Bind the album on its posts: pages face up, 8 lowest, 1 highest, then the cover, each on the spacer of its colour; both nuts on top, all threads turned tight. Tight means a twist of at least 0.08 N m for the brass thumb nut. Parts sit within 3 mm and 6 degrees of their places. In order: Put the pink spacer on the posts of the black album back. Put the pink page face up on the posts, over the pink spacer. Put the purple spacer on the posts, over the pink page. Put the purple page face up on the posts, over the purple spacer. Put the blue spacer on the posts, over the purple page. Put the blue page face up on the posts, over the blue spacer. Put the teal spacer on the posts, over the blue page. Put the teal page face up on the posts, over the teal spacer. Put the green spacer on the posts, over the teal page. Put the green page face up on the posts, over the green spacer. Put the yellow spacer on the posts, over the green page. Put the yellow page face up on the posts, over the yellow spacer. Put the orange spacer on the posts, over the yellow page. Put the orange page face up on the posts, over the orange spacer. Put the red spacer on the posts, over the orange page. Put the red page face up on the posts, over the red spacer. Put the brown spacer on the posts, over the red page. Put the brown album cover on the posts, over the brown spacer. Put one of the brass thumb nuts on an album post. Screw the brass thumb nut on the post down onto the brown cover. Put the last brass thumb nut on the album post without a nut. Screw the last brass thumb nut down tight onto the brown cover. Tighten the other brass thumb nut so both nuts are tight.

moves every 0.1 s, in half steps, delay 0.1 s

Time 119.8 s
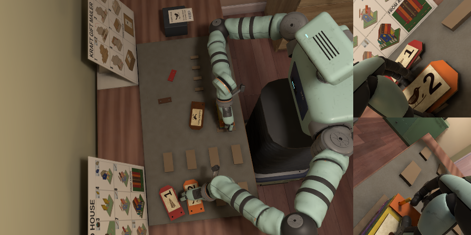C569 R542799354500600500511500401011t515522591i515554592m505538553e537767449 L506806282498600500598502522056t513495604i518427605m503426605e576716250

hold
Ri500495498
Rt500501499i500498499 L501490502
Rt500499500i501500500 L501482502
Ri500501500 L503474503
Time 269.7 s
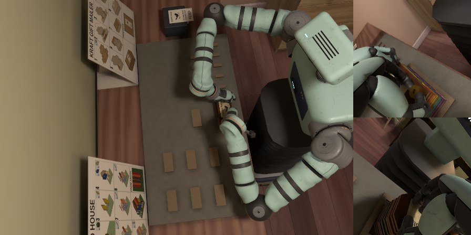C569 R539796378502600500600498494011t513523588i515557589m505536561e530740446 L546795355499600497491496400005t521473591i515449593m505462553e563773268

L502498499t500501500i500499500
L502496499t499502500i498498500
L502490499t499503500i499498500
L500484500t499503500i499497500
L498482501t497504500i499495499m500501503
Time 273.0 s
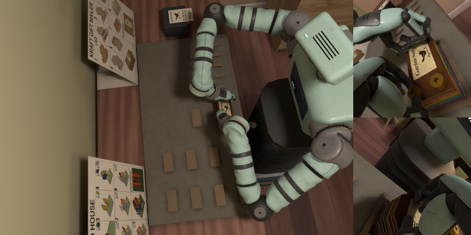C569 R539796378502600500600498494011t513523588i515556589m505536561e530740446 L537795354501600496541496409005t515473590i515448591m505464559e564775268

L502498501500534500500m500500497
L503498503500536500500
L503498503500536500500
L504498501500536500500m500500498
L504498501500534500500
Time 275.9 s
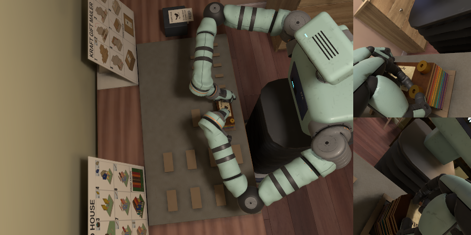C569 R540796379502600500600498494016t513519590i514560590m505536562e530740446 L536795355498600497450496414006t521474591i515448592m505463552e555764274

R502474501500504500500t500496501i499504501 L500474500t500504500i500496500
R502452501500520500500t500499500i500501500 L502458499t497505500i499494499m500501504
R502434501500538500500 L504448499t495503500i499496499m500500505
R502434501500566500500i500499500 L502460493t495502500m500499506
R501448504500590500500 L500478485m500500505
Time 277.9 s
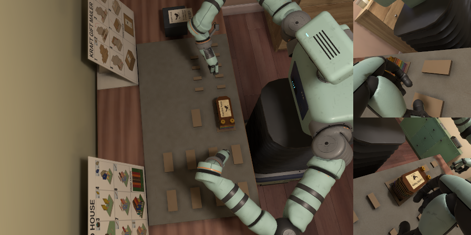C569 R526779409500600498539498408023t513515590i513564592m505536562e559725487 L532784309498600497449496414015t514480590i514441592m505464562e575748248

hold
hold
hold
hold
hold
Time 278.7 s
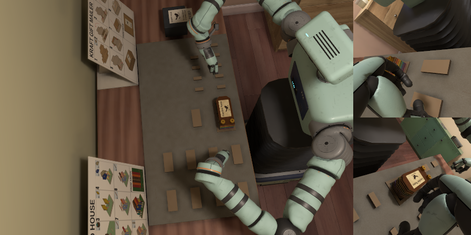C569 R526779409500600498539498408023t513515590i513564592m505536562e559725487 L532784309498600497449496414015t514480590i514441592m505464562e575748248

hold
hold
hold
hold
hold
R502496501
done
